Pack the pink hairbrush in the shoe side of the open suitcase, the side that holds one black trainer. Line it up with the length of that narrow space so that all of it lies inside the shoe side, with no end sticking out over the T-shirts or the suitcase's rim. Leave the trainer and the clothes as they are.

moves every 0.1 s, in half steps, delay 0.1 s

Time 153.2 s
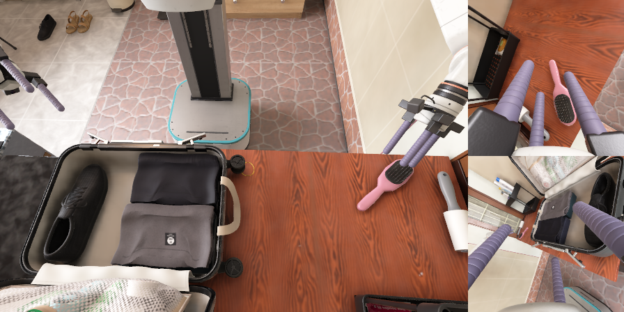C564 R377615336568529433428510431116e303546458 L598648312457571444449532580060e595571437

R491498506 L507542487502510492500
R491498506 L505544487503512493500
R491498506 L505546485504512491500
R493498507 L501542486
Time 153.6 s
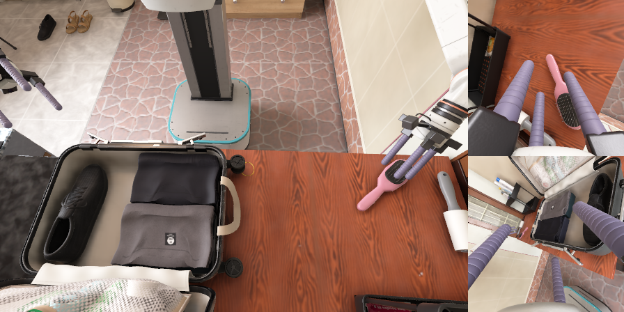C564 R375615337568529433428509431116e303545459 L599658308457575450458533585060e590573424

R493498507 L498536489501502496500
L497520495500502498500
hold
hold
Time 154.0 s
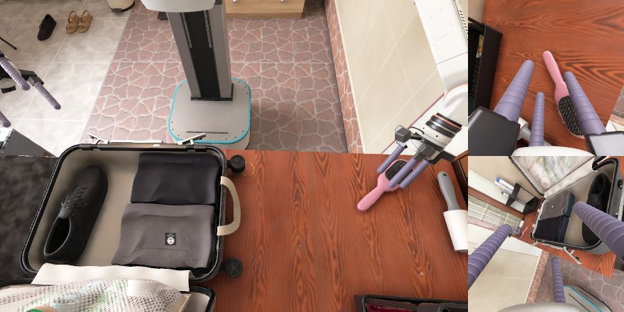C564 R375615338568529433428509431116e303545460 L599664306457576451460533586060e588575419

hold
hold
L497496504
R497498504 L497494506
R497498506
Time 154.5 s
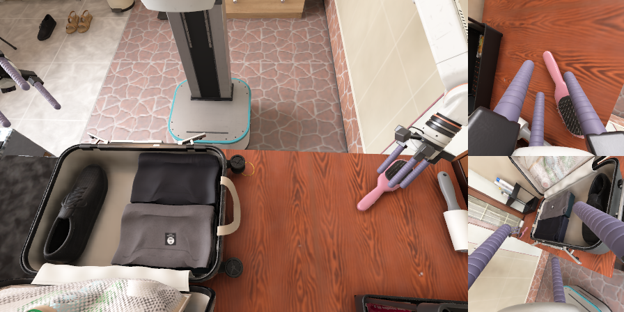C564 R374615338568529433428509431116e303545460 L599664307457576451460533586060e589575420

hold
hold
L498498500e498508498
L495508495e496516489
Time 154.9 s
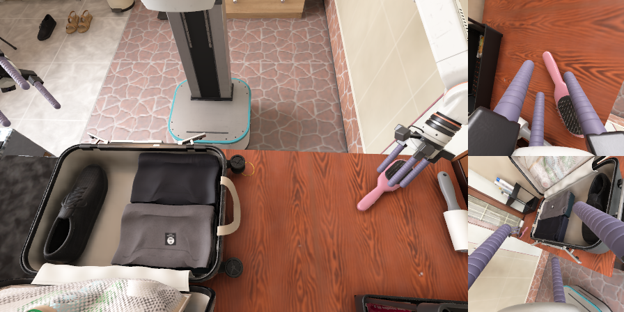C564 R374615338568529433428509431116e303545460 L599663307457576451460533586060e589576420

L490522488e491526482
L485540481
L484554479
L487554485
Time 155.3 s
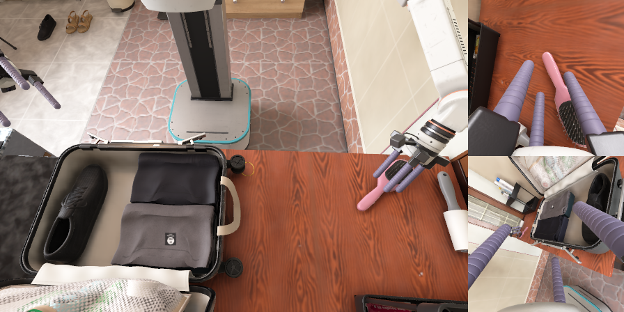C564 R374615338568529433428509431116e303545460 L596672302457576451460532586060e586582415

L491548492e483540481
L496532499e490532488
L499520504500500500482e491522492
L503514505e494522497
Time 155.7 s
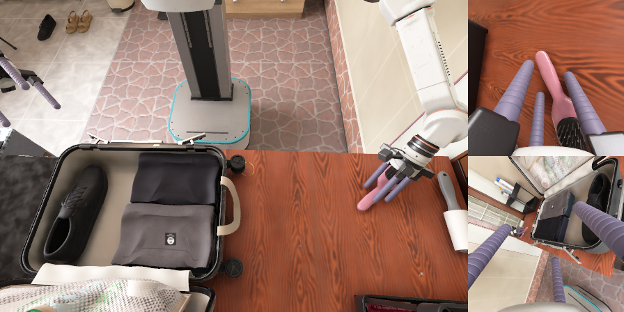C564 R374615338568529433428509431116e303545460 L595680301457576451460532586060e584589412

L504512509
R500498502 L505504507
L505504507500498498460
hold
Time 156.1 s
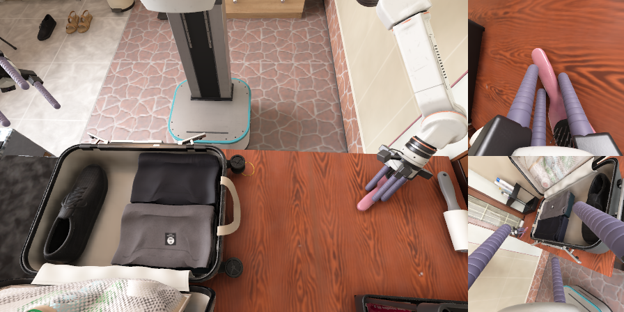C564 R374615338568529433428510431116e303545460 L596682302457576451460533586037e584590413

R500498502 L502502502500500500500
hold
hold
hold
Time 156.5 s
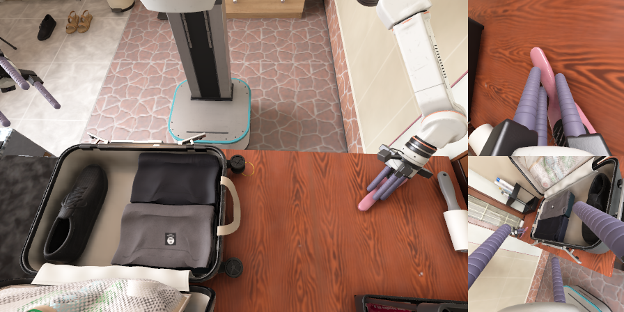C564 R374615338568529433428509431116e303545460 L596682302457575451460533585031e584590413

L498488502
R500498502 L498470502e508492512
L494442501
L489424504
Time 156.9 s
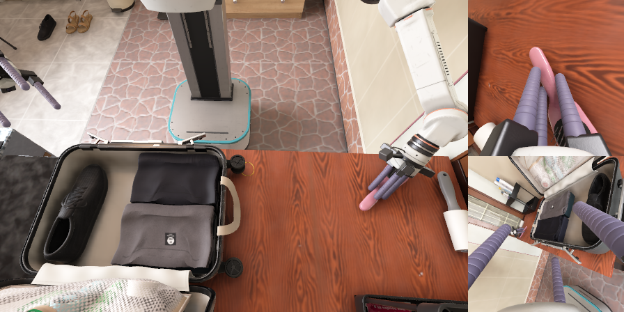C564 R374615338568529433428509431116e303545460 L596677302457576451460533585031e586588416

L477414502
L470412498
L464418497
L458426496
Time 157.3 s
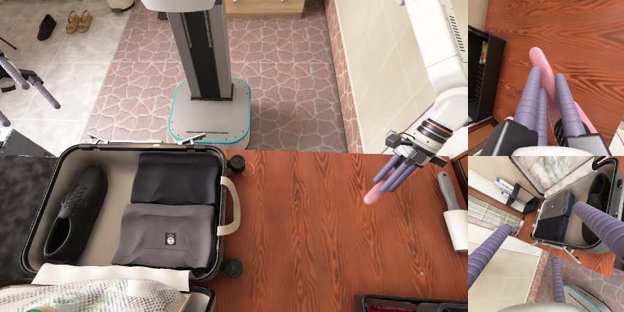C564 R374615338568529433428509431116e303545460 L590658301457576450460533585031e590579423

L462442497
L471462501
L484480501
hold
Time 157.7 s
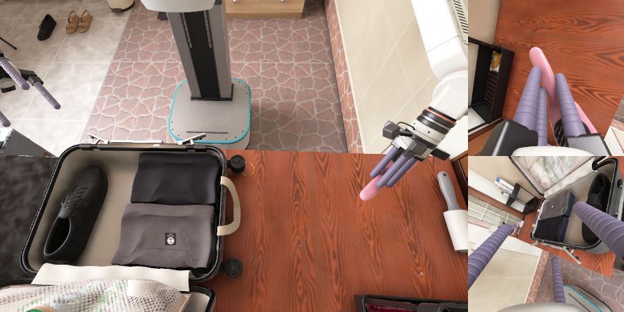C564 R374615338568529433428509431116e303545460 L584650301457576451460533585031e591575425

hold
L499498504
L495496503
L480492500
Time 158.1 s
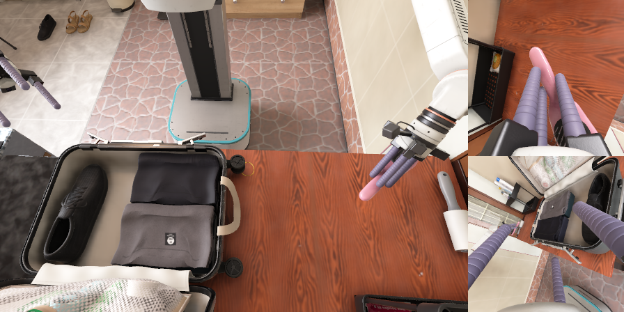C564 R374615338568529433428509431116e303545460 L583650301457576451460533585031e591575425

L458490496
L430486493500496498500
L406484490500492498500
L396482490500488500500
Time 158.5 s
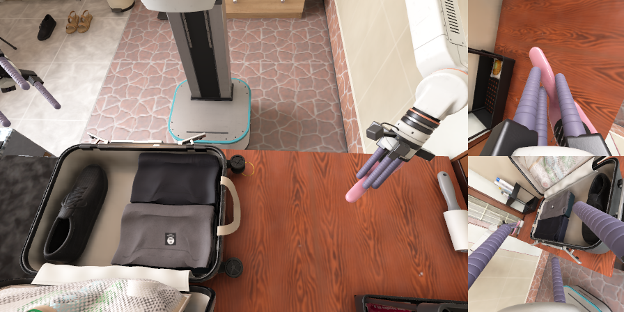C564 R374615338568529433428509431116e303545460 L569648299459576450457533584031e591573426

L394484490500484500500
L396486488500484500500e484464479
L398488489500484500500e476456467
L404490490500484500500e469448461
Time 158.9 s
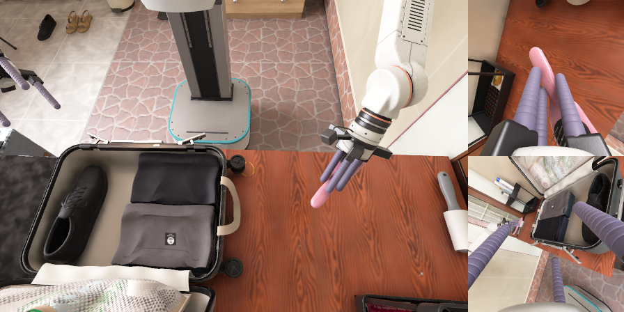C564 R374615338568529433428509431116e303545460 L546645296465576445448533579016e589566422

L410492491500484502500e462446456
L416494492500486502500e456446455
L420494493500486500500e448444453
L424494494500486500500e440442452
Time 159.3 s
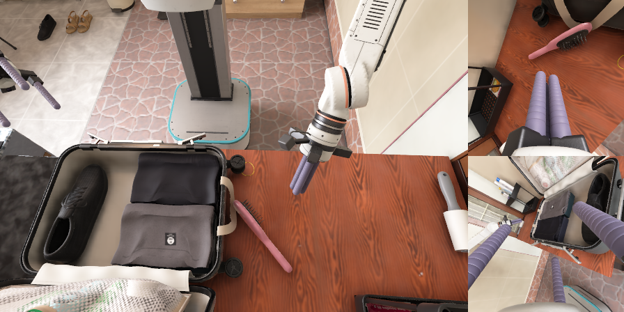C564 R374615338568529433428509431116e303545460 L527644293471576442439533572008e579553413

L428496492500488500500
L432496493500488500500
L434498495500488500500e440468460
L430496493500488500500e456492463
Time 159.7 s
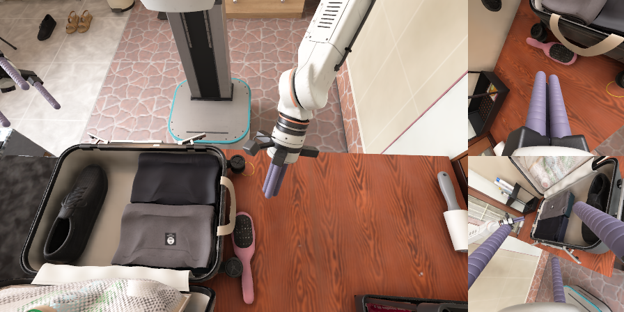C564 R374615338568529433428510431116e303545460 L511644291477576439433533567008e565542404

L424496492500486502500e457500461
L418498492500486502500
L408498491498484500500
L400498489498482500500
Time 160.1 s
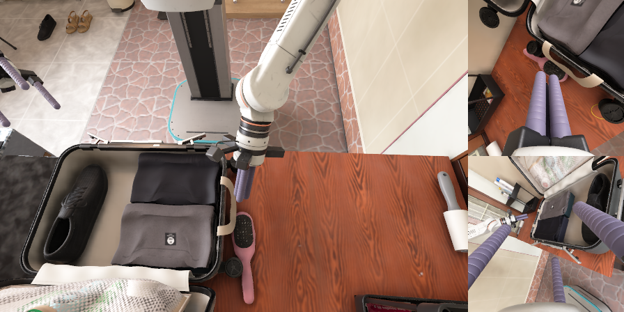C564 R374615338568529433428509431116e303545460 L493644289483576437426533559009e553541395

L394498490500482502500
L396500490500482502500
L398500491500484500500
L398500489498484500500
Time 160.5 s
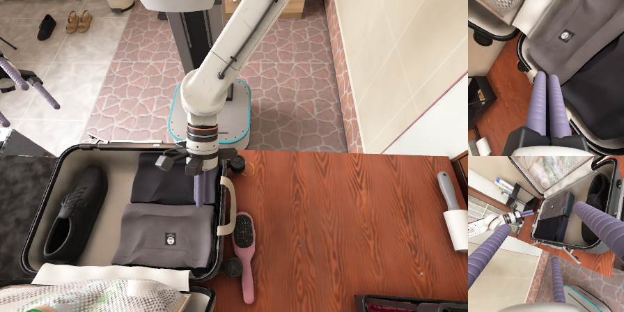C564 R374615338568529433428510431116e303545460 L469644286492576436419532549009e534542385

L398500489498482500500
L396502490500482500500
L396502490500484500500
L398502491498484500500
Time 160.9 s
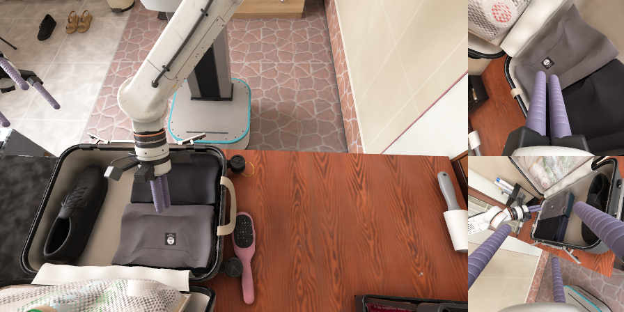C564 R374615338568529433428510431116e303544460 L446645283501576435413533538009e510546379

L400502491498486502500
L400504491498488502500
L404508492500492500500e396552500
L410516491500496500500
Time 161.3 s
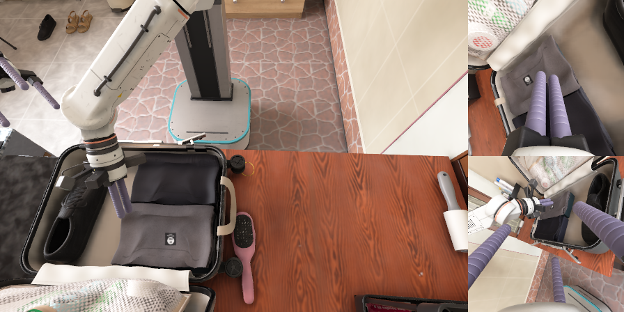C564 R374615338568529433428510431116e303544460 L423647281507576436410533529009e488555378

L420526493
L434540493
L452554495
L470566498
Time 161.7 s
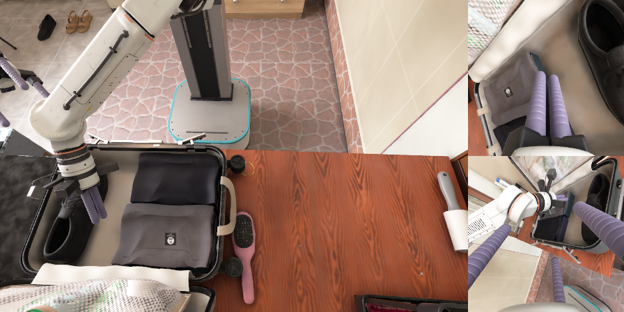C564 R374615338568529433428510431116e303544460 L407656279508577436410533528009e472570380

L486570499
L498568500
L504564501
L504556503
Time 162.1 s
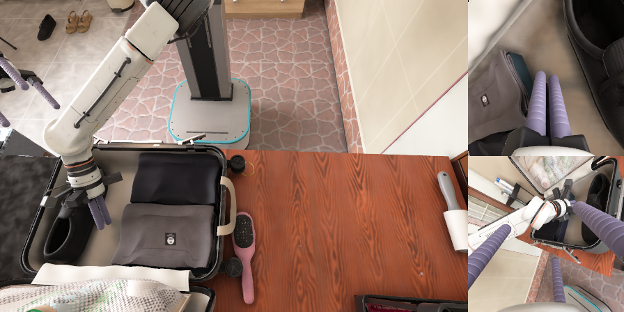C564 R374615338568529433428510431116e303544460 L405674278507576436410533529009e467584381

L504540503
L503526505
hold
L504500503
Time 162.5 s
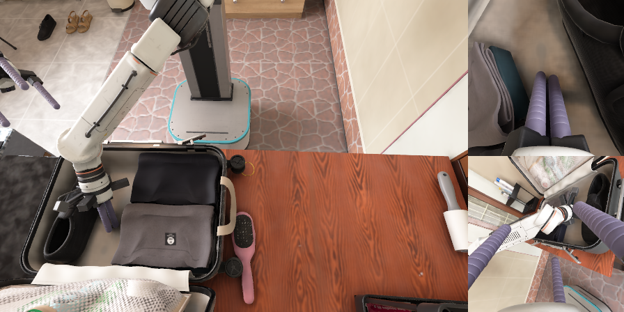C564 R374615338568529433428510431116e303544460 L405679279507576435410533529009e466589382

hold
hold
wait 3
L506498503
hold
